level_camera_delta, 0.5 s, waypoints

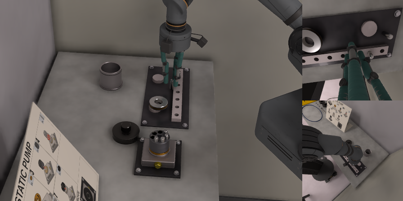R 100 984 1374, 0 100 0, -54 0 84, 25. Camera 1880, 2 62 79, 100 -3 0

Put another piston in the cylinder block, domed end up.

R500501500500500500481
